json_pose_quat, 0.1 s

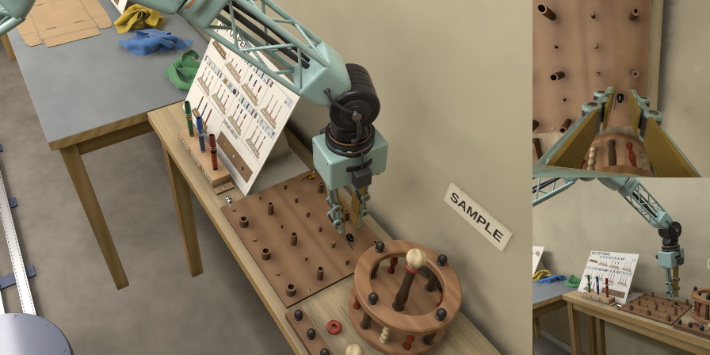R 940 -395 60, 11 -2 -99, 98 -16 12, 28. Camera 453 -895 869, 35 61 -71, 87 -49 0
{"arm": {"position": [0.940, -0.395, 0.060], "rotation": [0.045, 0.761, 0.646, 0.036], "gripper": 0.028}}

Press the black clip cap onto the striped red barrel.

{"arm": {"position": [0.941, -0.395, 0.046], "rotation": [0.044, 0.761, 0.646, 0.036]}}
